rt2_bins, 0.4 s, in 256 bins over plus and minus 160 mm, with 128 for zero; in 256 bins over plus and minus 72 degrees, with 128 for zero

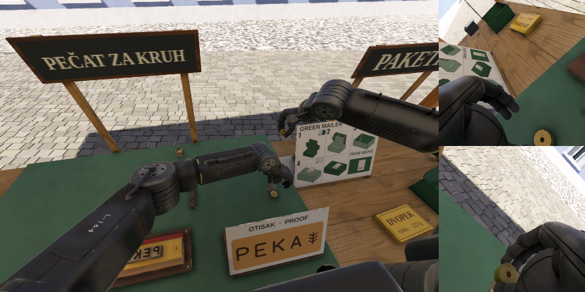R 503 -319 242, 0 0 -100, 100 0 0, 19, tips 13 23 104, 20 54 105, 5 55 105, -9 36 47, -18 35 42. L 387 -291 75, 0 1 -100, 1 100 1, 40, tips 13 -13 104, 20 -66 106, 5 -66 105, -8 -34 56, -18 -33 50. Base. Camera 133 -18 611, 68 -13 -73, -19 -98 0

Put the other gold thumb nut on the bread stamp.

0 128 128 128 128 128 128 241 128 128 128 128 128 128 128 128 128 128 128 128 128 128 128 127 129 99 128 128 128 147 128 125 128 128 131 128 128 130 128 128 128 128 128 128 128 128 128 128
